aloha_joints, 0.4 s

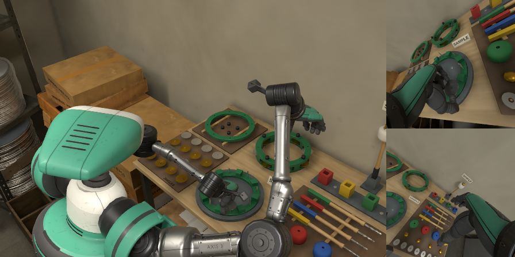R joints 132 59 -75 89 -94 98 -150, 535 -307 417, 0 0 -100, 100 0 0, 96, tips 15 -12 123, 21 106 124, 4 106 125, -13 107 122, -28 104 102. L joints 90 0 -89 94 43 -106 108, 465 -118 53, 0 0 -100, -94 -34 0, 23, tips 16 -20 106, 16 -73 108, 6 -44 68, -10 -41 61, -21 -40 55. Torso joints 174. Base. Camera -223 -769 1107, 52 61 -60, 73 -68 -6
[1.570, -0.004, -1.548, 1.648, 0.745, -1.849, 1.887, 0.24, 0.016, -0.020, 0.106, 0.016, -0.073, 0.108, 0.006, -0.044, 0.068, -0.010, -0.041, 0.061, -0.021, -0.040, 0.055, 2.299, 1.027, -1.306, 1.556, -1.643, 1.716, -2.626, 1.00, 0.015, -0.012, 0.123, 0.021, 0.106, 0.124, 0.004, 0.106, 0.125, -0.013, 0.107, 0.122, -0.028, 0.104, 0.102, 0.174, 0.000, 0.000, 0.000]

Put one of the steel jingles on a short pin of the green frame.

[1.546, 0.002, -1.571, 1.639, 0.720, -1.823, 1.892, 0.22, 0.016, -0.020, 0.106, 0.017, -0.071, 0.108, 0.006, -0.044, 0.068, -0.010, -0.041, 0.062, -0.021, -0.040, 0.056, 2.299, 1.027, -1.306, 1.556, -1.643, 1.716, -2.626, 1.00, 0.015, -0.012, 0.123, 0.021, 0.106, 0.124, 0.004, 0.106, 0.125, -0.013, 0.107, 0.122, -0.028, 0.104, 0.102, 0.173, 0.000, 0.000, 0.000]
